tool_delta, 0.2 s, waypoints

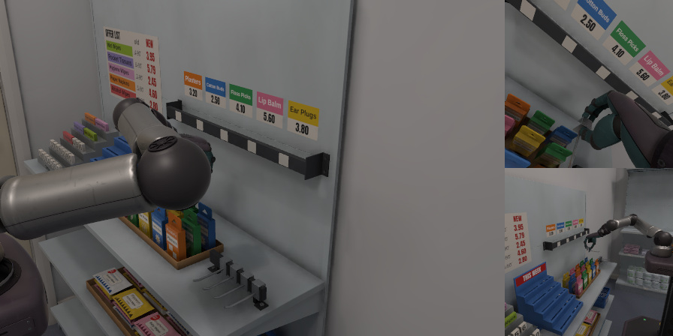R -125 437 1027, 18 97 15, 75 -23 62, 15, tips 15 31 124, 24 61 125, 7 61 125, -10 42 56, -22 42 51. Base. Camera 642, 0 37 93, 100 -1 0

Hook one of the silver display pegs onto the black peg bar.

R556519473501500500486t501511497i499495499m500495498r500500500l500500500 B500500500
